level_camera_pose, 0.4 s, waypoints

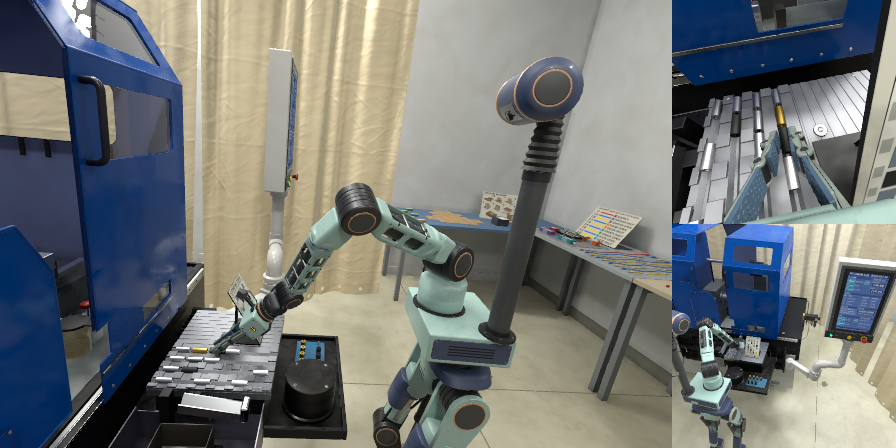R -289 643 864, -71 70 4, -5 -11 99, 16. Base. Camera 1514, 2 26 96, 100 -9 0
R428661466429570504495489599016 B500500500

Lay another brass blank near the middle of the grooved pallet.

R428661466429570504495489599032
